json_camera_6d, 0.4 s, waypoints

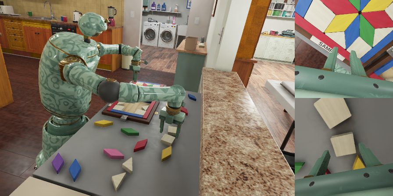R 107 171 920, -9 90 43, 89 27 -37, 70. L -98 -142 1460, -9 90 42, 24 43 -87, 29. Base. Camera 592, 8 -90 -43
{"right": {"position": [0.107, 0.171, 0.920], "rotation": [0.450, -0.348, 0.823, 0.889, 0.266, -0.373], "gripper": 0.070}, "left": {"position": [-0.098, -0.142, 1.460], "rotation": [0.966, -0.025, 0.256, 0.242, 0.428, -0.871], "gripper": 0.029}, "base": [0.000, 0.000, 0.000]}

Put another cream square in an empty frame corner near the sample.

{"right": {"position": [0.104, 0.194, 0.933], "rotation": [0.450, -0.354, 0.820, 0.889, 0.262, -0.375], "gripper": 0.070}, "left": {"position": [-0.098, -0.142, 1.460], "rotation": [0.966, -0.025, 0.256, 0.242, 0.428, -0.871], "gripper": 0.029}, "base": [0.000, 0.000, 0.000]}
